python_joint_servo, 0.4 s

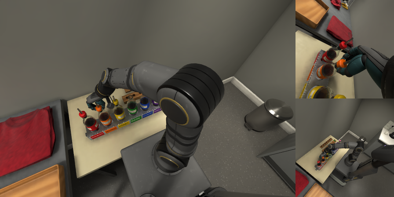R joints -36 -1 -15 127 48 34 -80, 375 210 212, 1 0 -100, 43 90 1, 20, tips 13 21 104, 19 55 105, 4 53 104. Torso joints 532. Base. Camera 2 128 733, 51 -24 -83, -43 -90 0
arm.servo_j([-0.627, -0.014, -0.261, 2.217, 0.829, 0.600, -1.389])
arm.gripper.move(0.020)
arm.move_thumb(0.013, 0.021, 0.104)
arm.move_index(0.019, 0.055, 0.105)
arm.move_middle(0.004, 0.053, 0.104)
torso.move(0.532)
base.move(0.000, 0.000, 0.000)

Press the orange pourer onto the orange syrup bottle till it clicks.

arm.servo_j([-0.625, -0.038, -0.256, 2.208, 0.776, 0.623, -1.332])
arm.gripper.move(0.005)
arm.move_thumb(0.016, 0.046, 0.095)
arm.move_index(0.017, 0.038, 0.099)
arm.move_middle(0.004, 0.044, 0.101)
